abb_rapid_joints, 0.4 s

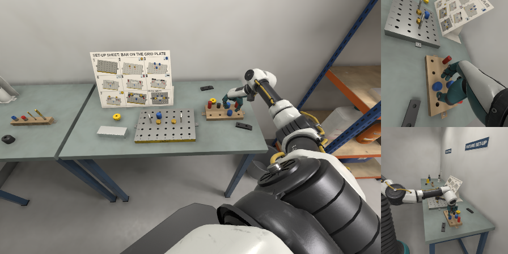R joints 18 56 64 79 -67 -50, 441 -591 73, 0 0 -100, 92 39 0, 39, tips 15 19 124, 24 74 125, 6 74 125, -10 40 66, -21 39 60. Torso joints 441. Base. Head -35 50. Camera 54 -51 679, 52 -37 -77, -58 -81 0
MoveAbsJ [18.1,55.9,63.6,79.0,-66.6,-49.8], vmax, fine, tool0;
g_MoveTo 39.4;
Set_thumb [14.8,19.4,124.1];
Set_index [23.7,73.6,125.1];
Set_middle [6.2,74.1,125.3];
Set_ring [-9.9,40.2,65.9];
Set_little [-21.1,39.4,59.6];
Set_torso [440.7];
Set_base [0.0,0.0,0.0];
Set_head [-35.4,50.4];

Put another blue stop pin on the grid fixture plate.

MoveAbsJ [18.0,55.7,63.9,78.8,-66.6,-49.5], vmax, fine, tool0;
Set_thumb [14.7,19.5,124.1];
Set_middle [6.2,74.5,125.3];
Set_ring [-10.0,40.3,65.7];
Set_little [-21.2,39.3,59.3];
Set_base [0.0,-0.1,0.0];
